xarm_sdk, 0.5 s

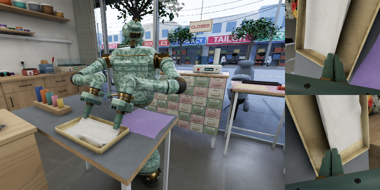R 575 -70 39, 48 -11 -87, 85 -17 49, 2. L 620 143 40, 47 -10 -88, -86 16 -48, 2. Base. Camera 1085 437 346, -90 -33 -28, -34 94 -1
right.set_servo_cartesian([574.9, -70.4, 39.5, 150.4, 0.7, 78.2])
right.set_gripper_position(13)
left.set_servo_cartesian([619.5, 142.8, 39.6, -151.3, -0.7, -101.0])
left.set_gripper_position(16)
base.move(0.0, 0.0, 0.0)

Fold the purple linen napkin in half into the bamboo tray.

right.set_servo_cartesian([564.7, -68.6, 29.3, 150.4, 0.7, 78.1])
right.set_gripper_position(121)
left.set_servo_cartesian([608.8, 145.5, 29.6, -151.3, -0.8, -101.0])
left.set_gripper_position(124)
base.move(0.2, 0.1, 0.0)
